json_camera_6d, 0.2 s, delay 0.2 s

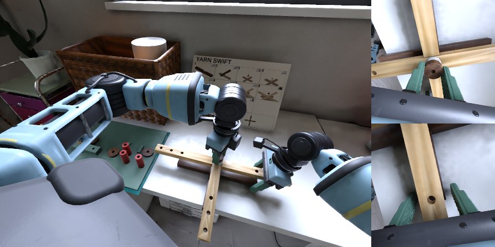R 229 186 523, -34 63 70, 30 -63 72, 62. L 108 107 504, 1 75 66, 64 -51 57, 31. Base. Head 39 41. Camera 510, 0 -75 -66
{"right": {"position": [0.229, 0.186, 0.523], "rotation": [-0.890, -0.455, -0.024, 0.302, -0.629, 0.716], "gripper": 0.062}, "left": {"position": [0.108, 0.107, 0.504], "rotation": [-0.768, -0.416, 0.487, 0.640, -0.513, 0.572], "gripper": 0.031}, "base": [0.000, 0.000, 0.000], "head": [0.688, 0.722]}

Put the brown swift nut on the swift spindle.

{"right": {"position": [0.227, 0.191, 0.528], "rotation": [-0.890, -0.456, -0.025, 0.303, -0.630, 0.715], "gripper": 0.062}, "left": {"position": [0.108, 0.109, 0.505], "rotation": [-0.768, -0.417, 0.486, 0.640, -0.513, 0.572], "gripper": 0.000}, "base": [0.000, 0.000, 0.000], "head": [0.688, 0.722]}
